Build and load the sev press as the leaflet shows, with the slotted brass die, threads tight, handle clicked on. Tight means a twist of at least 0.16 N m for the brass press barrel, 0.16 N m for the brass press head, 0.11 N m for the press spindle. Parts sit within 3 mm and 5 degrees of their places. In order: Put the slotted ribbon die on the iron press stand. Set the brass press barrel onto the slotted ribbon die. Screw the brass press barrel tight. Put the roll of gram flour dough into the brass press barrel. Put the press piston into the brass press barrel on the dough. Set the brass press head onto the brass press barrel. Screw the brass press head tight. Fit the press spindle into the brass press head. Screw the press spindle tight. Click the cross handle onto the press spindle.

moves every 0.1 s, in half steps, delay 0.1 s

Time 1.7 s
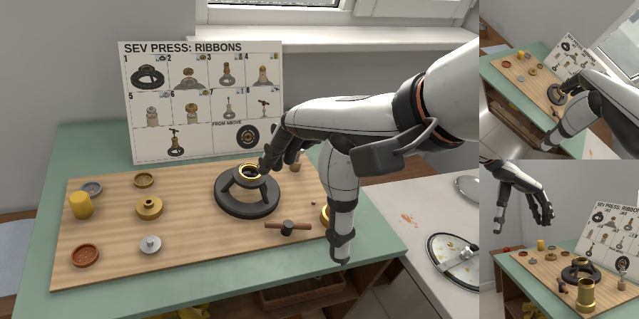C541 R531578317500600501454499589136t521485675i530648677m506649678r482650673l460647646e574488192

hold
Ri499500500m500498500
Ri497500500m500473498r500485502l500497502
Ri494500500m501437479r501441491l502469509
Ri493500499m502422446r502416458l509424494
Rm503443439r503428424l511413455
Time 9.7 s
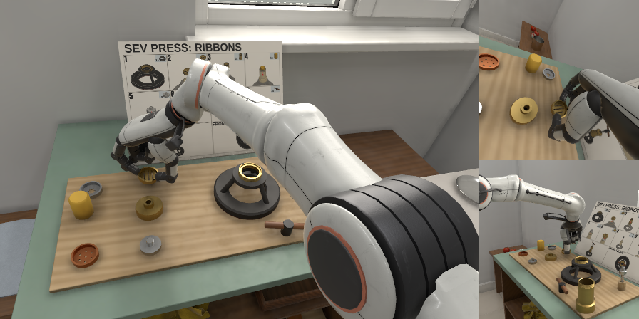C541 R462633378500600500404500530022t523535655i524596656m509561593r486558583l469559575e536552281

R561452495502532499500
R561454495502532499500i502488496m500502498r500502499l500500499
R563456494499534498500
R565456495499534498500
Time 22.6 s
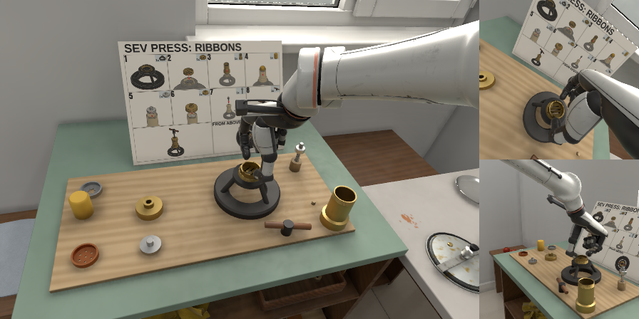C541 R521617375496599488472510596034t521528659i523604661m509562595r486559584l469557576e558509260

R499470498m500499508l501499503
R500462500t501500501r500500506l500500502
R502466499m500500503r500500503l500500502
R501478498r500500503l500500502
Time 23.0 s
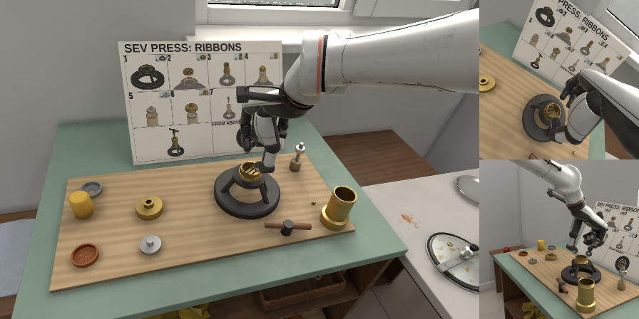C541 R520610376496599489473510596032t521529660i522604662m509562604r486557591l469556581e559508259

R501490498r500500502l501500502
hold
Rl501500502
Rl500499502
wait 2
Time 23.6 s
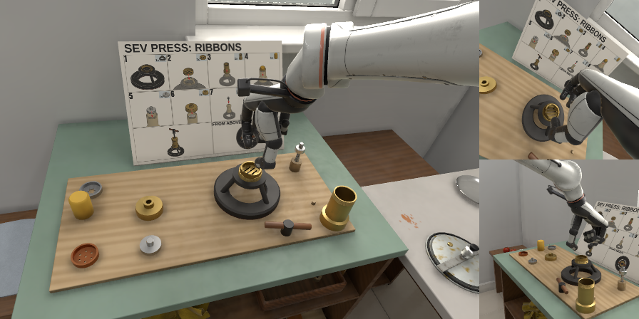C541 R521609375496599488472510596033t522529660i522604662m509562605r486557594l470556584e559507258

Rt501499501i500502502m500500501
Rt501491509i501512511m499501517l501500500
Rt504476516i505528517m498513545
Rt498465514i505537512m498553566
Rt497468506i508529503m501582553
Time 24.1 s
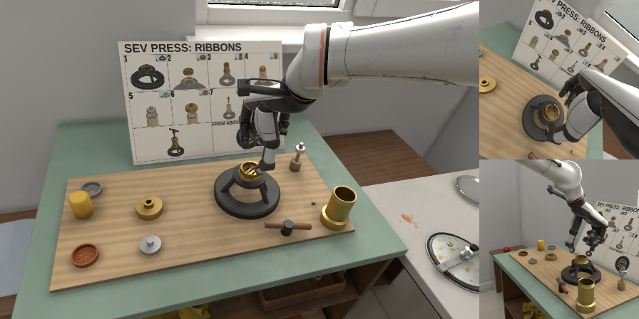C541 R521609375496599488472510596062t524513673i524626677m507566638r486557594l470555585e559507258

Rt499480500i508514499m502572526
Rt500491499i506505499m502535503
Rt500496499i503502500m501512499
hold
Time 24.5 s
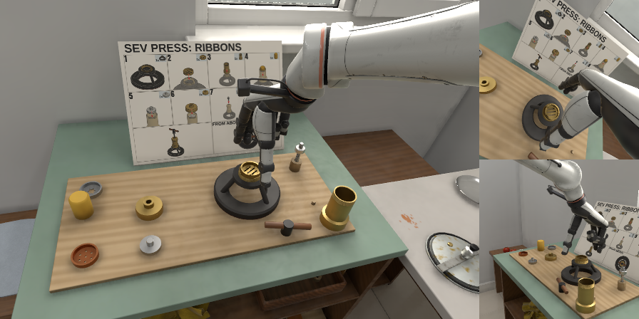C541 R521609375496599488472510596136t522486676i533648677m509645678r486557594l470555585e559507258

hold
Rt500499500
Rm500501500
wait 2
R509496495500496500500t500509501i500496501m500495500
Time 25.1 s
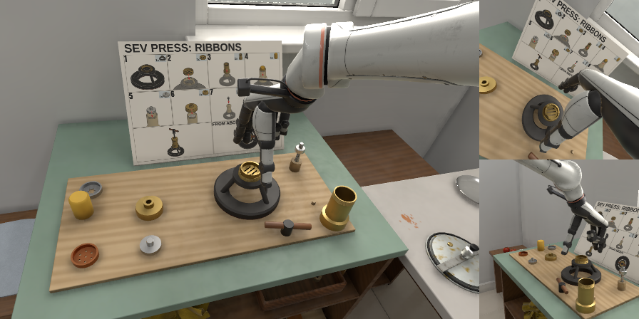C541 R521609375496599488472510596136t521484675i534649677m509649678r486557594l470555585e559507258

R519494492502492499500t500512501i500490501m500489500
R533492486504486499500t500514501i500488501m500487500
R547492482504480499500t500513500i500489500m500487500
R562490478502474501500t500513500i500489499m500488500
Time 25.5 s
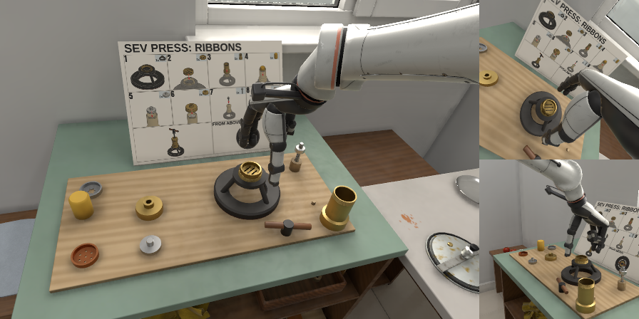C541 R526608374498599490465509593118t521498677i533637678m509637678r486557594l470555585e561506256

R573488472502470501500t500513500i500489500m500488500
R579490471504468501500t500514500i500489500m500488500
R579492471504466501500t500513500i500487500m500488500
R579498471504466501500t500510500i500489500m500488500
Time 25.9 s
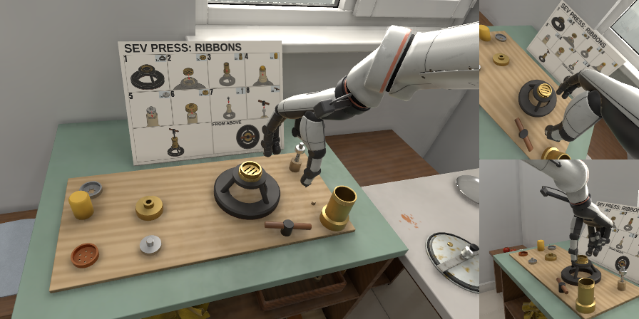C541 R541606368500600494444505583086t521515677i533623678m509622678r486557594l470555585e568502252

R579500471504468501500t500502500i500490500m500495500
R579504471503468503500t500501500i500495500m500495500
R575508472503468503500i500499500m500499500
R566508476501472502500t500507500i500498500m500495500r500501498l500500498
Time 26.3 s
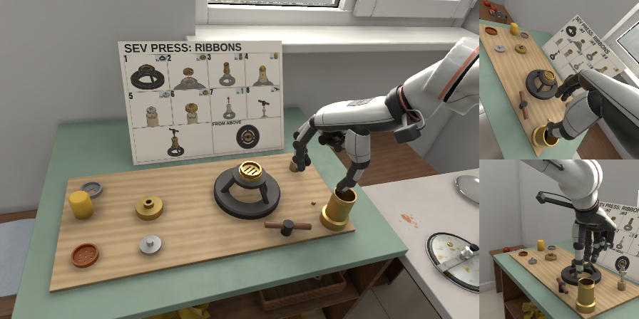C541 R559607363501600499425501567071t521520677i533612678m509613678r486557594l470555585e575501251

R555506480500478500500t500499500i500499500m500499500r499500500l500500499
R541504484500484500500t500506500i500495500m500496500r500500499l500500499
R526502488498490501500t500499500i501500500m500501500r500500501l500500501
R512500492
